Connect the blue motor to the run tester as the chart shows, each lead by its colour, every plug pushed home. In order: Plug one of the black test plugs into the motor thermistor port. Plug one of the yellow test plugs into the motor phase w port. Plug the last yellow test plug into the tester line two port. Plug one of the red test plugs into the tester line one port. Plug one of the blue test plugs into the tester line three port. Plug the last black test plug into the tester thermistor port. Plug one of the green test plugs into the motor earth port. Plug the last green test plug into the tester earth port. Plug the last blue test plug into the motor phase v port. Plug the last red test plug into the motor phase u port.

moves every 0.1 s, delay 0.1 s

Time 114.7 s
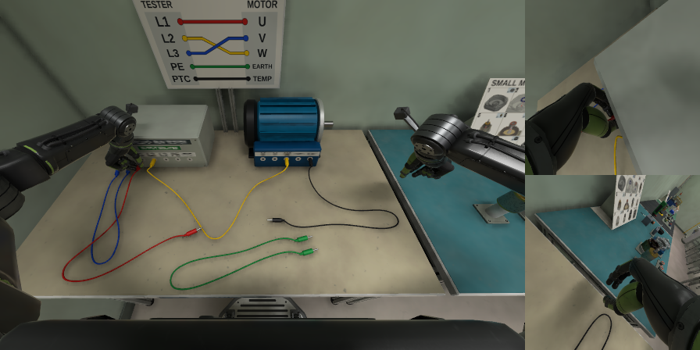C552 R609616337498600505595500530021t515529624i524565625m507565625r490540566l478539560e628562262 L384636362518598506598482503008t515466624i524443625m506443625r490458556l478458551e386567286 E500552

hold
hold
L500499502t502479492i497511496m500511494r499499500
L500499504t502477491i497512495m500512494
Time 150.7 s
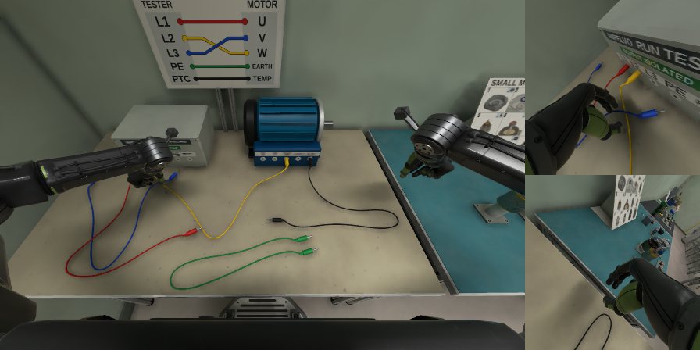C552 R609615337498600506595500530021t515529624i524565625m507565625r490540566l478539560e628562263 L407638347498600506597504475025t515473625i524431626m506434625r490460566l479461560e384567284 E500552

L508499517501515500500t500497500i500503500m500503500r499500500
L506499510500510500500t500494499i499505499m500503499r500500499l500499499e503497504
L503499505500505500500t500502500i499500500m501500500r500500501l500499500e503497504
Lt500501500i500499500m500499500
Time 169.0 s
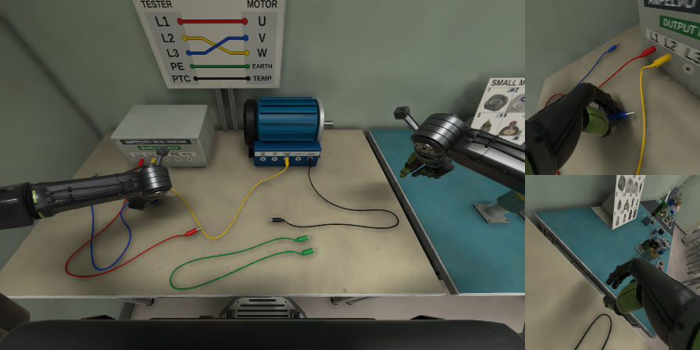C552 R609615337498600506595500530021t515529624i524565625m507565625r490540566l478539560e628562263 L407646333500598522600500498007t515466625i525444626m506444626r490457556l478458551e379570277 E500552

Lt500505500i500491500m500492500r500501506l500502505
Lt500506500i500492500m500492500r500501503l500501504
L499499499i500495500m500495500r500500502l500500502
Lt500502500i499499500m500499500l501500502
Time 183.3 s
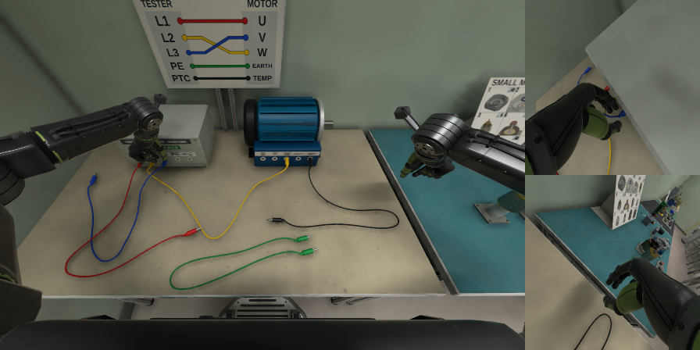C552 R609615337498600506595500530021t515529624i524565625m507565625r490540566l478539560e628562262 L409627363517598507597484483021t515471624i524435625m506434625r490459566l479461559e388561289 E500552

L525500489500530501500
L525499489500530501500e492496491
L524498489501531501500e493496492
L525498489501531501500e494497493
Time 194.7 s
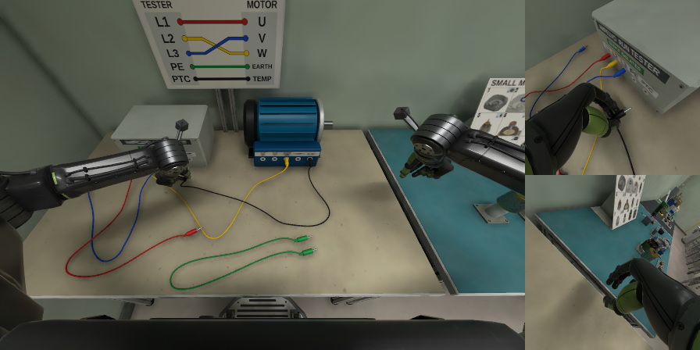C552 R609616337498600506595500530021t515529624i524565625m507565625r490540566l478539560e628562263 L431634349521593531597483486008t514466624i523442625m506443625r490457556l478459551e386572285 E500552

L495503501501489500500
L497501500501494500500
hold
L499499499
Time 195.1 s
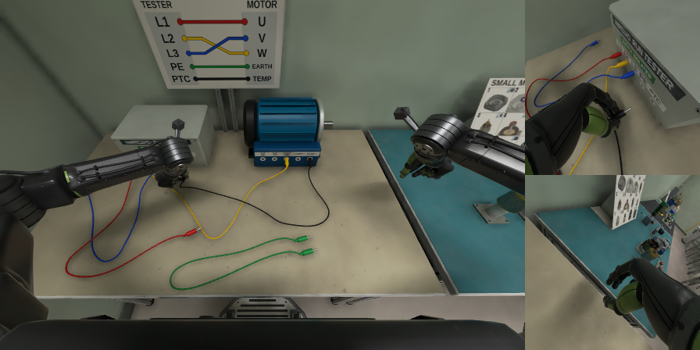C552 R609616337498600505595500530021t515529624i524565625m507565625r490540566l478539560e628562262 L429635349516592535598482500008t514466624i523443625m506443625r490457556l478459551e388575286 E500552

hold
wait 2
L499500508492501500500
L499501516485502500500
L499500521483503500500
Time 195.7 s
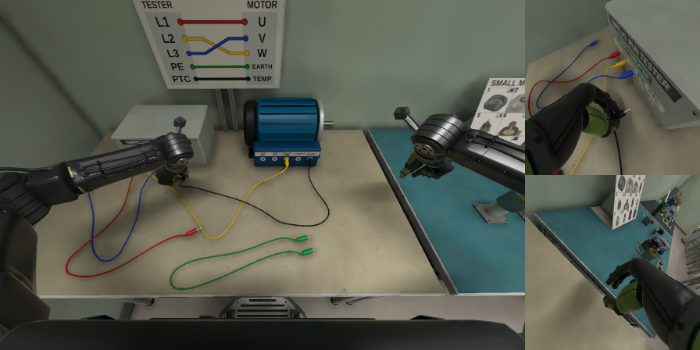C552 R609615337498600506595500530021t515529624i524565625m507565625r490540566l478539560e628562263 L429636353517596524598482501008t514466624i523443625m506443625r490457556l478459551e392574290 E500552

L499501521484503500500
L499500517489502500500
L500499512494501500500e514494512
L499498508e508497506
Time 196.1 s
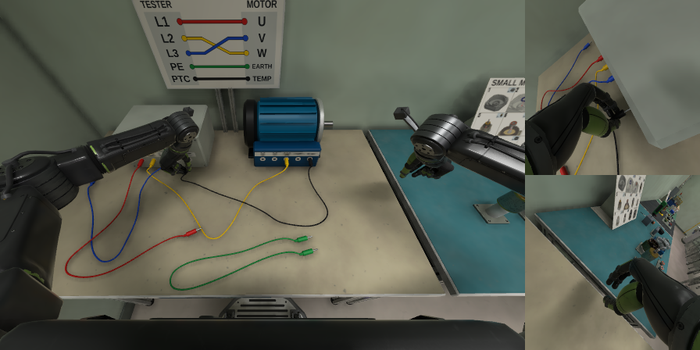C552 R609616337498600505595500530021t515529624i524565625m507565625r490540566l478539560e628562262 L429637359517598507598482501008t514466624i523443625m506443625r490457556l478459551e398573295 E500552

L499498505e505500503
L499500503e504499503
L499500503e503499502
L499499502
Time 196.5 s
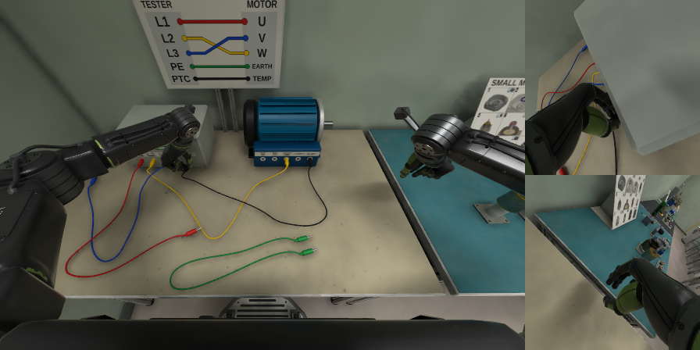C552 R609615337498600506595500530021t515529624i524565625m507565625r490540566l478539560e628562262 L429636362517598506598483501008t514466624i523443625m506443625r490457556l478459551e401572298 E500552

L499498502
hold
L500499499
hold
hold
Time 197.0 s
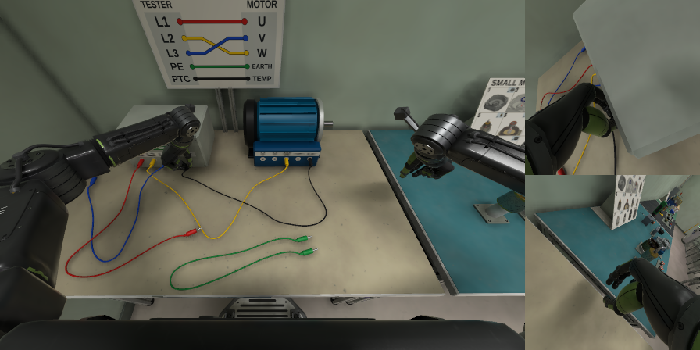C552 R609616337498600506595500530021t515529624i524565625m507565625r490540566l478539560e628562262 L429636363517598506598483501008t514466624i523443625m506443625r490457556l478459551e401572298 E500552

L499499501t501479492i499510496
L499499504t502477491i499511496m500511495
L499498505t502476490i499512495m500512494
L500498505
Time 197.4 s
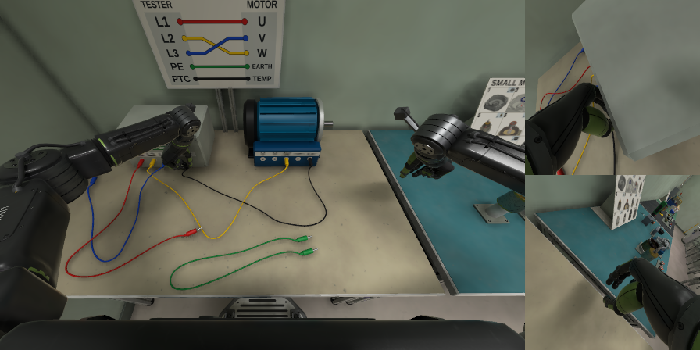C552 R609616337498600506595500530021t515529624i524565625m507565625r490540566l478539560e628562262 L429637364517598506598483501007t514466624i524443625m506443625r490457556l478459551e402572299 E500552

Lt502476491i498511496m498513494
Li497510496
hold
hold
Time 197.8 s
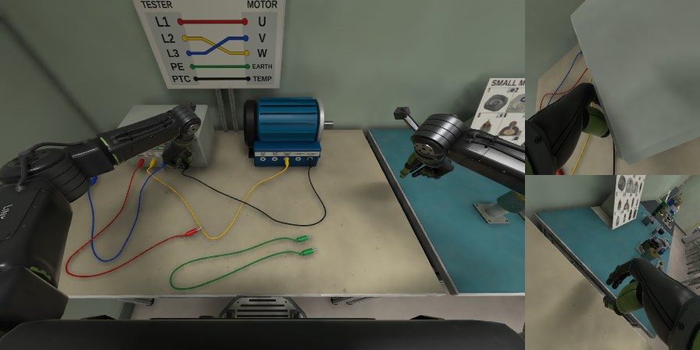C552 R609616337498600505595500530021t515529624i524565625m507565625r490540566l478539560e628562262 L429637365517598506598483501007t513465624i524443625m504443625r490457556l478459551e403572300 E500552

L501498501501499500500t504473489i497513495
L501498503502498500500t504471487i497515494m501514493
L501498504502498499500
L501498505503498499500t504471487i497515493m501515492
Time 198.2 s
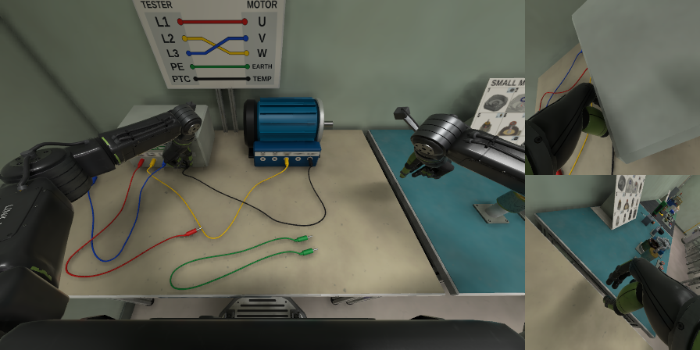C552 R609616337498600506595500530021t515529624i524565625m507565625r490540566l478539560e628562263 L429637366517598507598483503007t513465624i524443625m504443625r490457556l478459551e404572300 E500552

L501497509
L501497512503499500500m500516492
L501497512
Lt508470487i497513495
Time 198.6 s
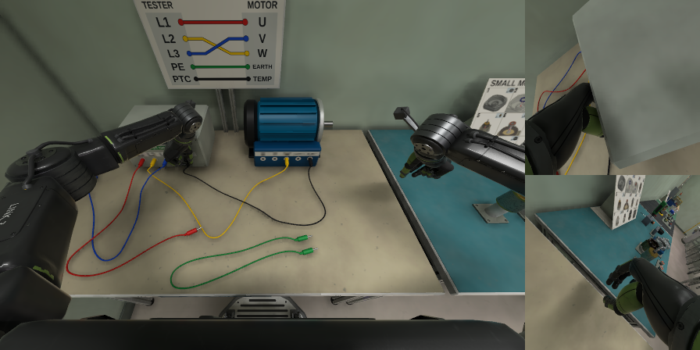C552 R609615338498600506595500530021t515529624i524565625m507565625r490540566l478539560e628562263 L429636369517598510598483505006t510465624i524444624m505443625r490457556l478459551e405572301 E500552

L501498502502501499500
L501498498503502499500
L501499496502503500500t510470487i498514494m501517491
L500499495501503500500
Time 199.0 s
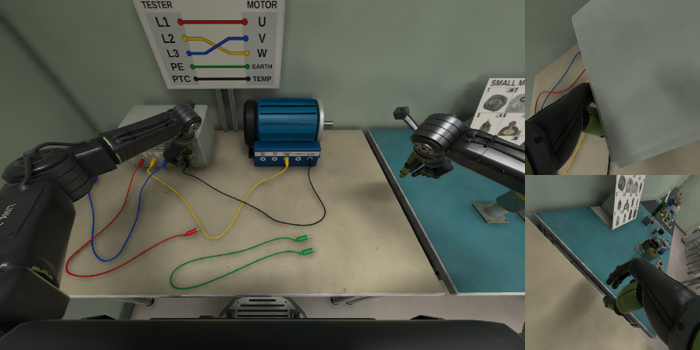C552 R609616338498600505595500530021t515529624i524565625m507565625r490540566l478539560e628562263 L429636368517598511598482503006t511464624i523444625m504442626r490457556l478459551e404573300 E500552

hold
hold
hold
hold
R495500496500492500500 Lt505477491i497510496m500513493
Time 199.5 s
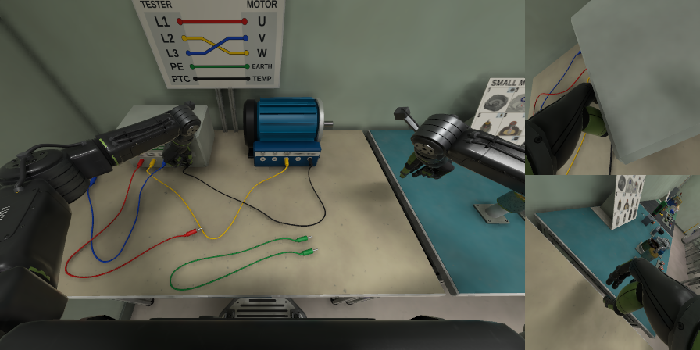C552 R609616337498600505595500530021t515529624i524565625m507565625r490540566l478539560e628562262 L429636367517598511598483501006t513465624i524444625m506443626r490457556l478459551e403572299 E500552

R490501493500484500500 Lt502492498i499504499m500505498
R486502490500477499500 L500497498t500501500i500499500m500499500
R482503488501472499500 L499493498t500503500i501497500m499497500
R481503488501470500500 L498481494t500505500i500495500m499495500
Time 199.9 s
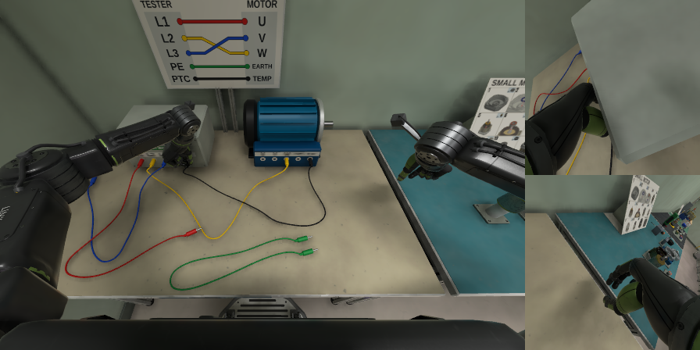C552 R606616335498600505587500549021t515529624i524565625m507565625r490540566l478539560e630561257 L429636367517598511598483501008t513466625i524443625m506442626r490457556l478459551e403572299 E500552

R481502488500469500500 L497471490500501501500t501507500i500493500m500493500r500502504l500500503
R481502488500469500500 L497476486500507502500t501504500m500495500r500501504l500501503
R481502488501470500500 L499486482499514503500t502502500r500502507l501502506
R480503488501470500500 L500491481499518503500t501500500i499499500l500501504e483490489
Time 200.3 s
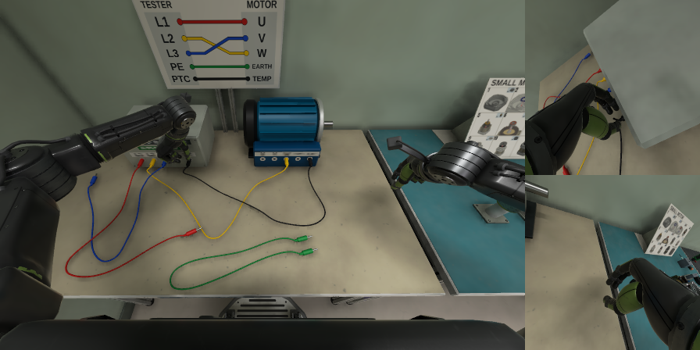C552 R597618330496600503556500583021t515529624i524565625m507565625r490540566l478539560e632559247 L428627363516598511599484496020t514472624i524437625m506435626r490459559l478459553e398569297 E500552

R480502488500470500500 L500492481500519504500r500500504l500500503
R481502488500470500500 L500491480500518504500r500500502l500500502
R481502488501469500500 L501491480500518503500r500500502
R481503488501469500500 L501491481500518503500r500500502
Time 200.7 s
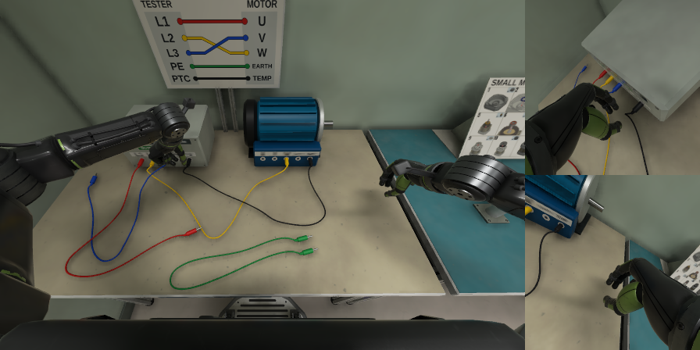C552 R589619325495600501514499599021t515529624i524565625m507565625r490540566l478539560e633556239 L428623355513599506595489470021t515472624i523435625m506435626r490459564l478460557e391565292 E500552

R482502489501470500500 L500491481500518504500r500500502l501500501
R482502489500470500500 L500491481501518504500
R481503489500470500500 L501491481501518503500
R481503489500469500500 L501492480501518503500l500501501
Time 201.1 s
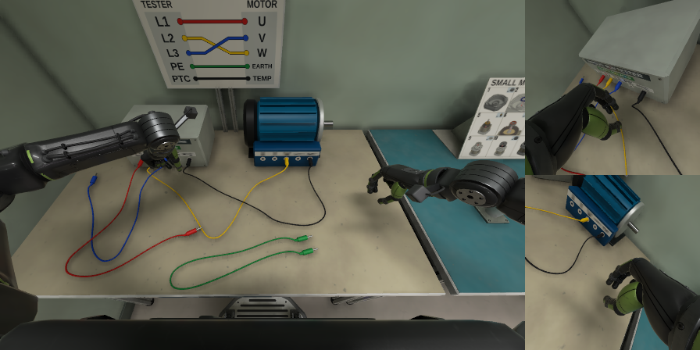C552 R581621321494600499468499595021t515529624i524565625m507565625r490540566l478539560e633555237 L429619347509600504583495445021t515472624i523435625m506435626r490459566l479460559e384563285 E500552

R481503488501469500500 L500492480501517503500
R481503488501469500500 L500493484501514503500
R481503488500469500500 L500494488501511502500
R481503489500469500500 L500496492501507501500
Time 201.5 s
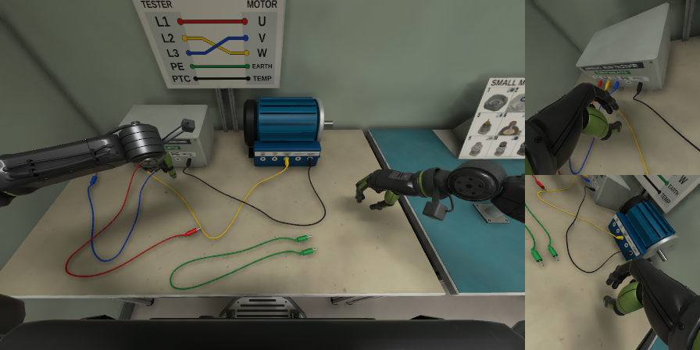C552 R573623316495600497429498571021t515529624i524565625m507565625r490540566l478539560e633557240 L429616340505600504567499426021t515472624i523435625m506435626r490459566l479461560e379561278 E500552

R481503489500470500500
R481503488500470500500e496506524 L500499498
R481503488500469500500
R481503489501469500500
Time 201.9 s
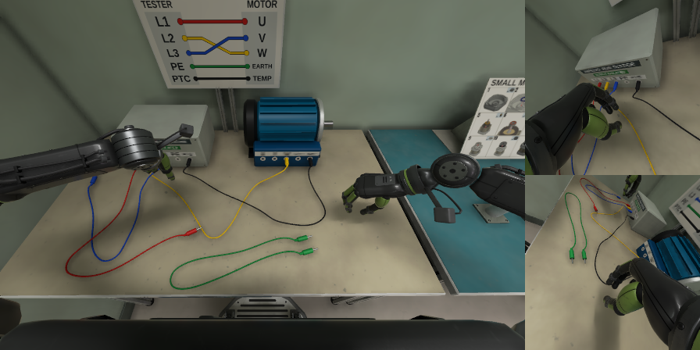C552 R565625311496600495405498532021t515529624i524565625m507565625r490540566l478539560e632560249 L429615338504600504563501422021t515472624i523435625m506435626r490459566l479461560e377561276 E500552

R481504488500470500500
R481504488500470500500
R481504488500470500500
R481504488500470500500
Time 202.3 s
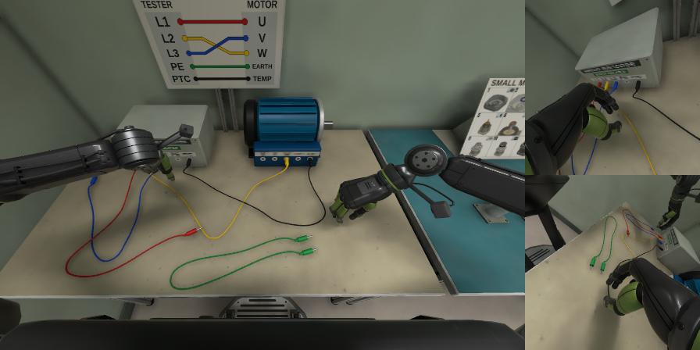C552 R557627306499600494401498486021t515529624i524565625m507565625r490540566l478539560e628565261 L429616337504600504563500422021t515472624i523435625m506435626r490459566l479461560e377561276 E500552

R481505488500470500500e483507533
R481505488500469500500e481507533
R482504489500470500500
R481505489500470500500
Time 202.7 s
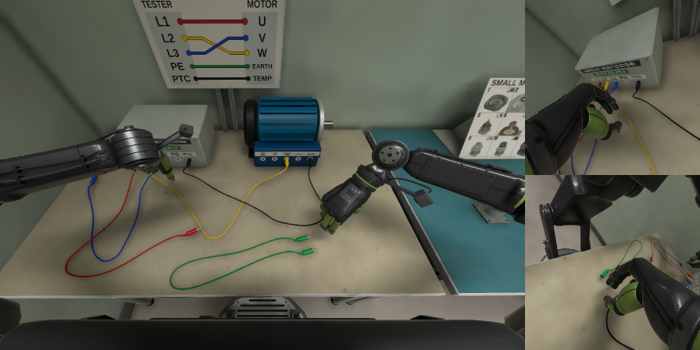C552 R549629302501600494418497443021t515529624i524565625m507565625r490540566l478539560e621569274 L429615337504600504563500422021t515472624i523435625m506435626r490459566l479461560e377561275 E500552

R481506488500470500500
R482506488500470500500
R482506488500470500500
R482506488500470499500e469505528
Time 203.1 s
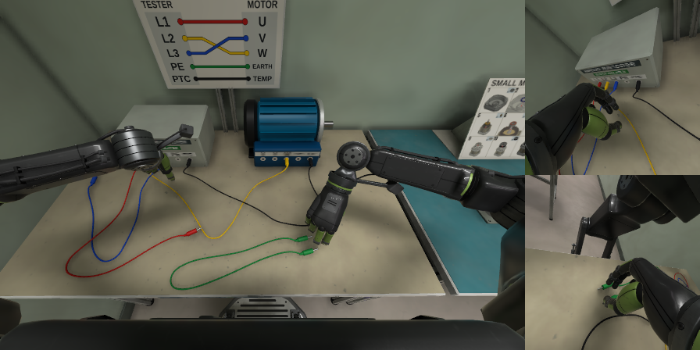C552 R541632297503600494452497413021t515529624i524565625m507565625r490540566l478539560e611573286 L429616337504600504563500422021t515472624i523435625m506435626r490459566l479461560e377561275 E500552

R483507488500470499500
R483508489500470500500
R484508489500471500500
R487507491500476500500
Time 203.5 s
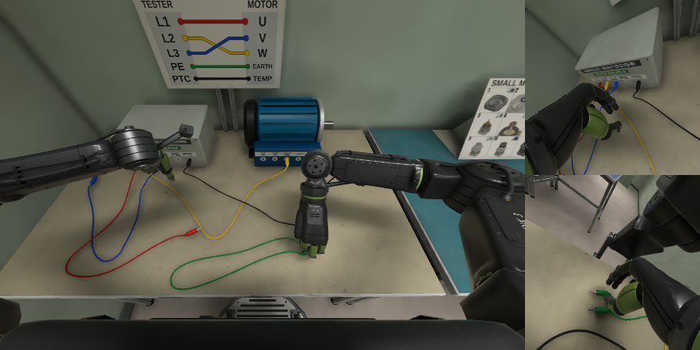C552 R533635292506600496496496400021t515529624i524565625m507565625r490540566l478539560e597577297 L429616337504600504563500422021t515472624i523435625m506435626r490459566l479461560e377561275 E500552

R490506492500482500500
R495504495500489500500 L501499499500501500500
R499501497500495500500
R500500499500498500500 L501498499500500500500
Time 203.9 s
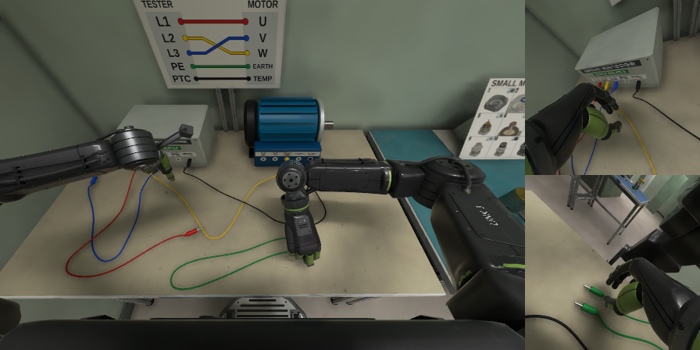C552 R529638290507600498524496403021t515529624i524565625m507565625r490540566l478539560e587579302 L429616337505600504562500422021t515472624i523435625m506435626r490459566l479461560e378561275 E500552

hold
hold
L501499499
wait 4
R502500499 L502498499
R503500499
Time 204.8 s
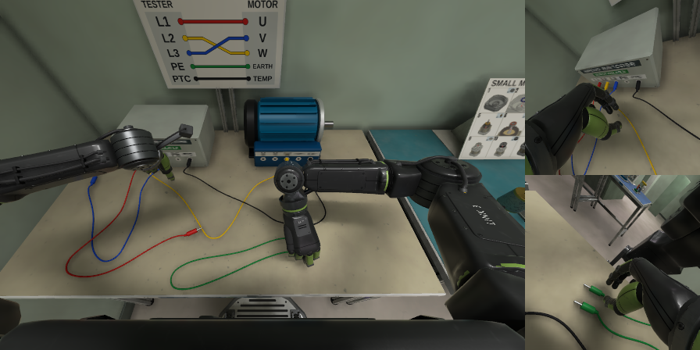C552 R529638290507600498526496404021t515529624i524565625m507565625r490540566l478539560e586579303 L429616337505600504562500422021t515472624i523435625m506435626r490459566l479461560e377561275 E500552

L502498499
hold
hold
R507507500500498500500 L501499499
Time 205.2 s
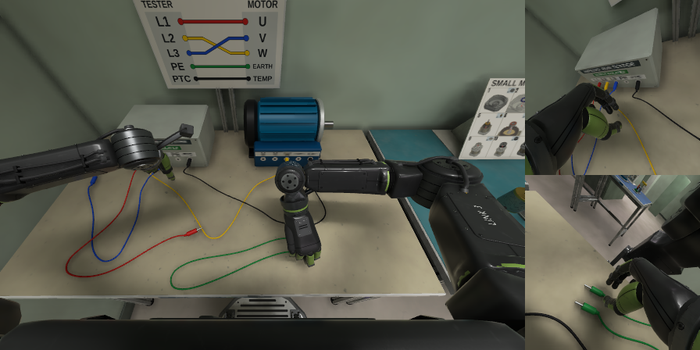C552 R529638290507600498526496404021t515529624i524565625m507565625r490540566l478539560e587579302 L430615337505600504562500422021t515472624i523435625m506435626r490459566l479461560e377561275 E500552

R512514500500496500500
R510516500500496500500
R505514500e500503499
R501510499e499501500
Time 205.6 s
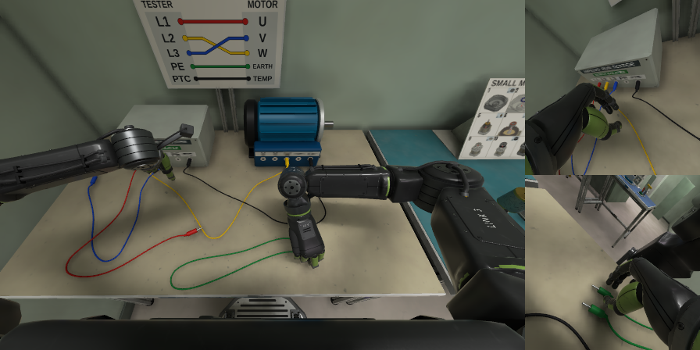C552 R533645290507600498530496405021t515529624i524565625m507565625r490540566l478539560e588581301 L430615337505600504562500422021t515472624i523435625m506435626r490459566l479461560e377561275 E500552

R500506499
R500504499
R500503499
hold
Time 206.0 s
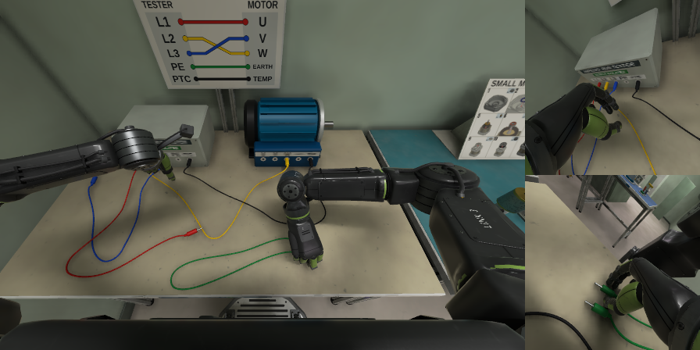C552 R532647290507600498530496405021t515529624i524565625m507565625r490540566l478539560e588582301 L430616337505600504562500422021t515472624i523435625m506435626r490459566l479461560e378561275 E500552

hold
R501501500t500503501i500495500m500495500
hold
Rt500503501i500495500m500495500
Rt500505500i500495500m500494500
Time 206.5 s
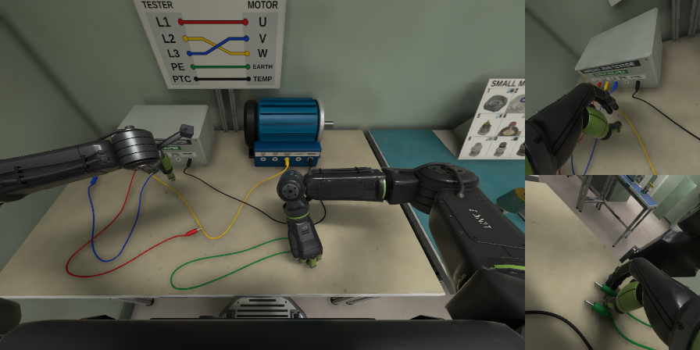C552 R532647290507600498530496405015t515531625i524561626m507561625r490540566l478539560e587582301 L430616337505600504562500422021t515472624i523435625m506435626r490459566l479461560e378561276 E500552

Rt500506500i500495500m500495500
Rt500507500i500494500m500494500
Rt500507498i499498499m499498499
R501502498t501513495i499495498m499496497r500500498l501501498
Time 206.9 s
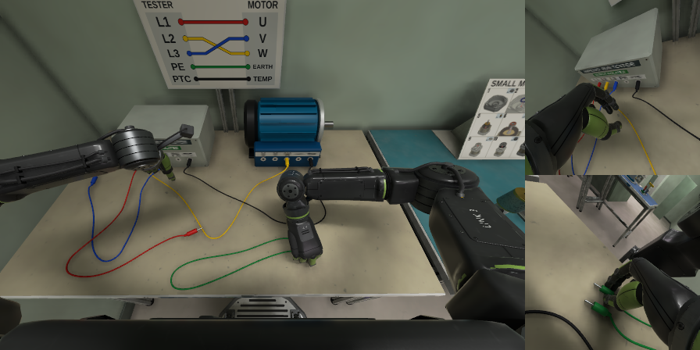C552 R532647290507600498531496405010t515532626i524557626m507557626r490540566l478539560e588582301 L430616337505600504562500422021t515472624i523435625m506435626r490459566l479461560e378561276 E500552

Rt501520492i498493496m499493495r500500497
Rl501501497
Rt501519493i498491496m500491496r500500497l501500497
Rt501519494i498491497r500500497
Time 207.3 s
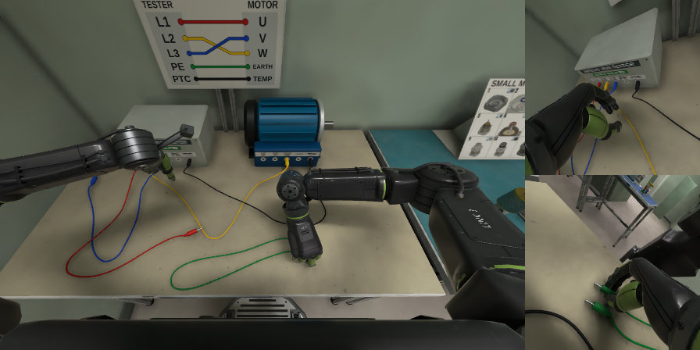C552 R532647290507600498530496405009t515534624i524558625m506557625r490540563l479540557e587582301 L430616337505600504562500422021t515472624i523435625m506435626r490459566l479461560e378561275 E500552

R501500498t501520493i498490497l500500498
R502495498t502521493r500500497l500500498
R502488498m499490495l500500498
R501477499t502521492r500501497l500501498
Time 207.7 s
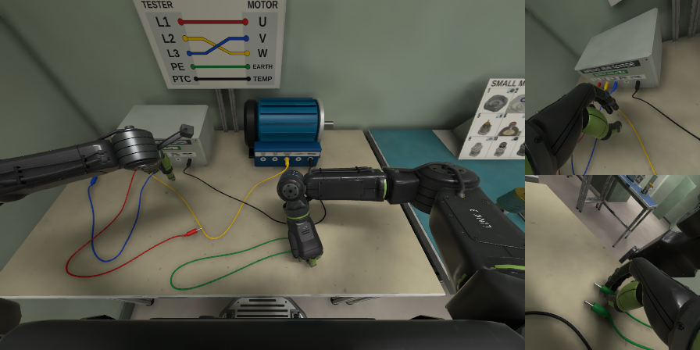C552 R532646290507600498530496405008t515534624i523557626m507557625r490540560l479540554e588582301 L430616337505600504562500422021t515472624i523435625m506435626r490459566l479461560e378561275 E500552

R500470500500502500500
R501475503501513500500
R501484506501525499500r499501498l500501498
R502489509501530499500
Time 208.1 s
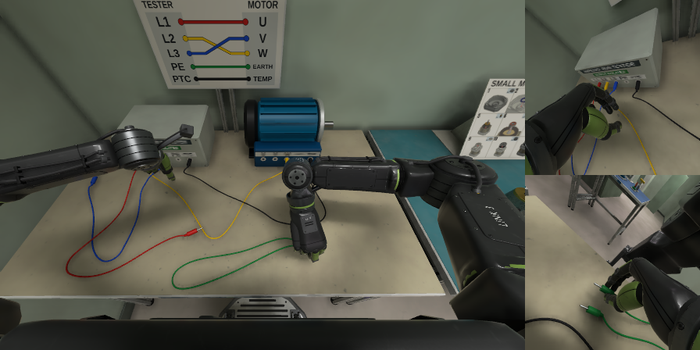C552 R532636291507600498517497402008t515534624i523557626m507557625r490541558l479541553e591578301 L430616337505600504562500422021t515472624i523435625m506435626r490459566l479461560e378561275 E500552

R502490511501531499500e519492491
R501491511501530498500i498489496r500502499
R501492511501530498500
R501492511501530498500
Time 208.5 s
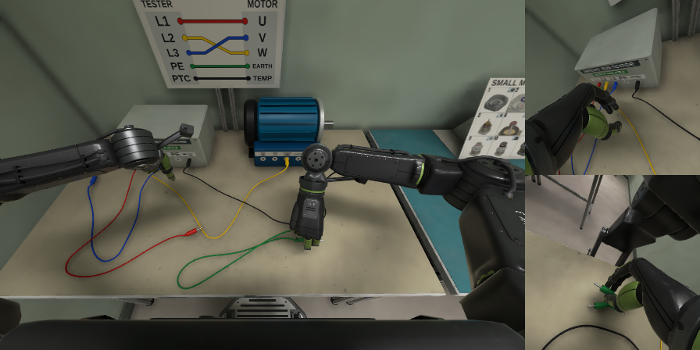C552 R532631296509600496472499404008t515534624i523557626m507557625r490543556l478541551e598574297 L430615337505600504562500422021t515472624i523435625m506435626r490459566l479461560e377561275 E500552

R501493512500530498500
R501493512500531498500
R502494512500531499500e516494487
R502495512500530499500e516492487
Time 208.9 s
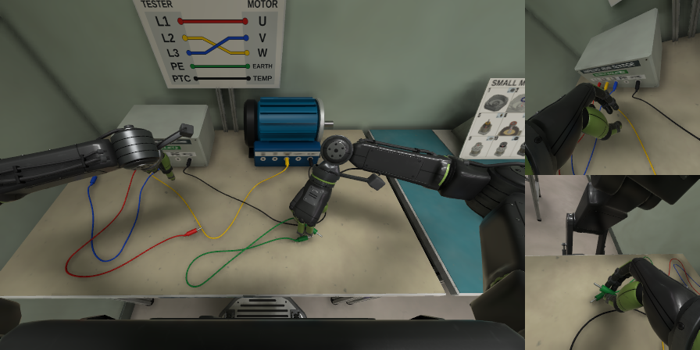C552 R533629301510599492431501427008t515534624i523557626m507557625r490543556l478541551e606573292 L430615337505600504562500422021t515472624i523435625m506435626r490459566l479461560e377561275 E500552

R501495513500530498500
R501495513499530498500
R501495513499530499500
R502496513499530499500
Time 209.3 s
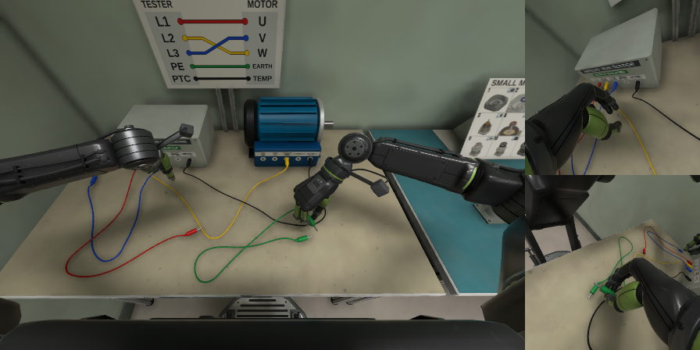C552 R533627307508599487406503465008t515534624i523557626m507557625r490543556l478541551e612571286 L430615337505600504562500422021t515472624i523435625m506435626r490459566l479461560e377561275 E500552

R502496513499531499500
R501497513498531499500
R501497514498530499500
R501497513498530499500e508491492
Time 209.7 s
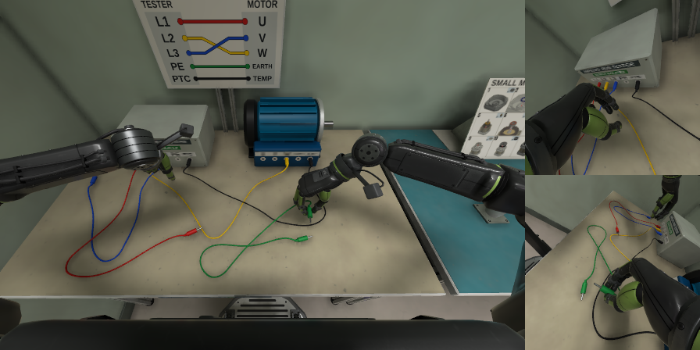C552 R533626314503598482401505511008t515534624i523557626m507557625r490543556l478541551e617569281 L430615337505600504562500422021t515472624i523435625m506435626r490459566l479461560e377561275 E500552

R502497513498531499500e506493493
R502498513498531500500e505497493
R502499513498531500500e504497495
R501499513498530500500
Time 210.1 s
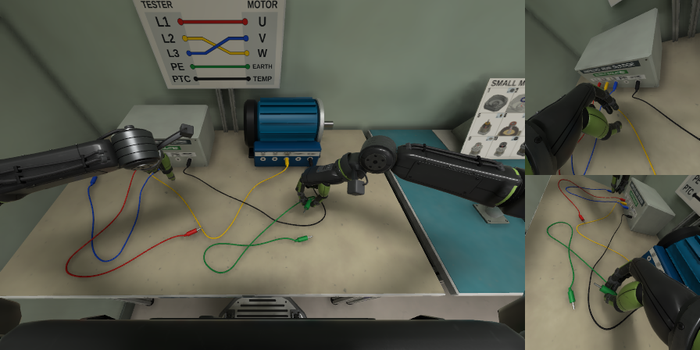C552 R534626320495598479416507554008t515534624i523557626m507557625r490543556l478541551e620567277 L430615337505600504562500422021t515472624i523435625m506435626r490459566l479461560e377561275 E500552

R501499513498531501500
R502499513498531501500
R502500512498531501500
R501500512498531501500
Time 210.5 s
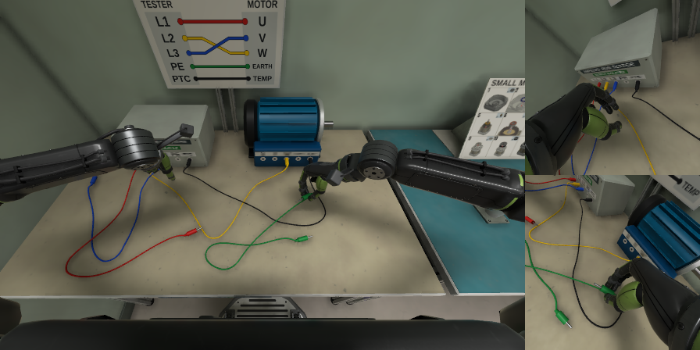C552 R534626326485597481449509585008t515534624i523557626m507557625r490543556l478541551e620567277 L430615337505600504562500422021t515472624i523435625m506435626r490459566l479461560e377561276 E500552

R501501512498531501500
R501501512498531502500
R502501512498531502500
R502501512498531502500e487507514
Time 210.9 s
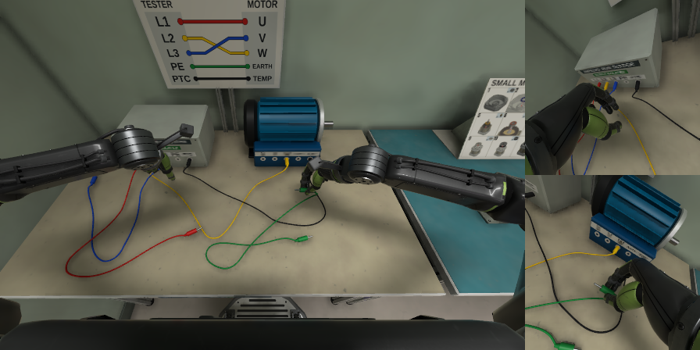C552 R534626332475596488492511599008t515534624i523557626m507557625r490543556l478541551e618571279 L430615337505600504562500422021t515472624i523435625m506435626r490459566l479461560e377561276 E500552

R501502512499531502500
R501503512499531502500
R501504511499531502500
R501504511500531502500
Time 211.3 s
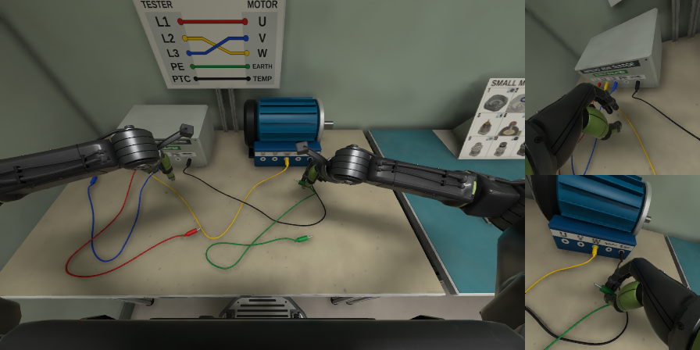C552 R535628338469595501543513589008t515534624i523557626m507557625r490543556l478541551e610576286 L430615337505600504562500422021t515472624i523435625m506435626r490459566l479461560e377561275 E500552

R501504511500531502500e478511517
R500504510500531502500e477510517
R500505510500530502500e475511516
R500506510500530502500e475512514
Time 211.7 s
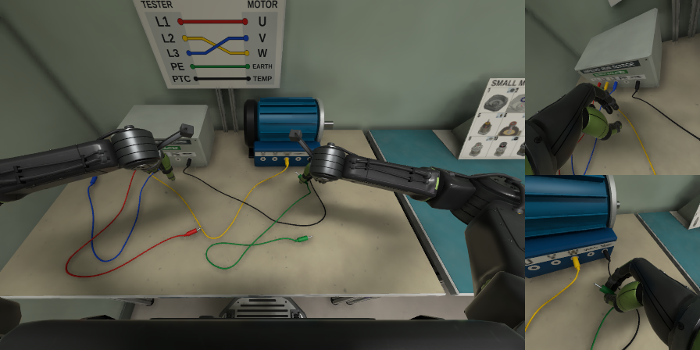C552 R535630343469594514574515565008t515534624i523557626m507557625r490543556l478541551e603580292 L430615337505600504562500422021t515472624i523435625m506435626r490459566l479461560e377561275 E500552

R500506509500531502500e474513513
R500507509501531502500e472513512
R500508508501530502500
R500506507501525501500
